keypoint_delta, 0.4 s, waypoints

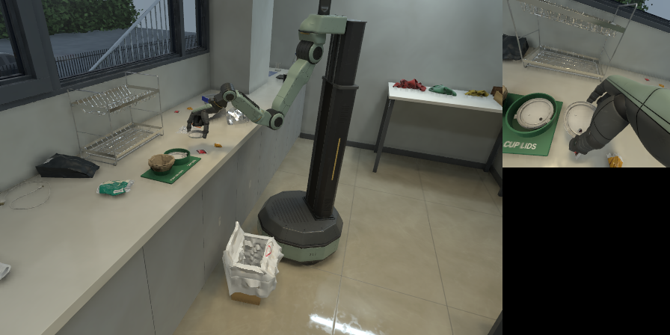R -249 614 1524, -20 94 -27, -81 0 58, 60, tips 20 1 149, 19 108 150, 8 53 82, -14 50 73. Base. Camera 1534, 2 47 88, 100 -4 0

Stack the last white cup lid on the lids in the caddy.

R444509425489499508514500490t500504501i500497500m500500500r500500501 B500500500
